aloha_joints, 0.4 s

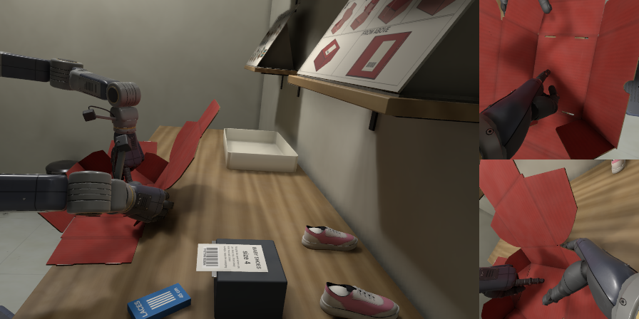R joints 51 57 -73 59 113 -57 18, 608 -178 868, -13 93 -33, 95 2 -32, 96, tips 15 -13 123, 21 105 124, 4 106 125, -13 107 122, -28 105 102. L joints 2 83 -91 51 85 -85 -3, 529 17 845, -37 47 -80, -50 63 59, 0, tips 27 -84 88, 29 -147 92, 5 -40 64, -10 -38 58, -24 -37 55. Torso joints 519. Base. Camera 605 -908 1193, 30 91 -30, 95 -28 9
[0.039, 1.453, -1.582, 0.891, 1.487, -1.476, -0.046, 0.00, 0.027, -0.084, 0.088, 0.029, -0.147, 0.092, 0.005, -0.040, 0.064, -0.010, -0.038, 0.058, -0.024, -0.037, 0.055, 0.889, 0.995, -1.271, 1.029, 1.974, -0.986, 0.315, 1.00, 0.015, -0.013, 0.123, 0.021, 0.105, 0.124, 0.004, 0.106, 0.125, -0.013, 0.107, 0.122, -0.028, 0.105, 0.102, 0.519, 0.000, 0.000, 0.000]

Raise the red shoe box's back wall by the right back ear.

[0.025, 1.451, -1.589, 0.868, 1.490, -1.493, -0.057, 0.00, 0.027, -0.084, 0.087, 0.022, -0.132, 0.108, 0.005, -0.040, 0.064, -0.010, -0.038, 0.059, -0.023, -0.037, 0.055, 0.874, 0.975, -1.229, 0.998, 1.964, -1.019, -0.021, 1.00, 0.015, -0.012, 0.123, 0.021, 0.105, 0.124, 0.004, 0.106, 0.125, -0.013, 0.107, 0.122, -0.028, 0.104, 0.102, 0.518, 0.000, 0.000, 0.000]
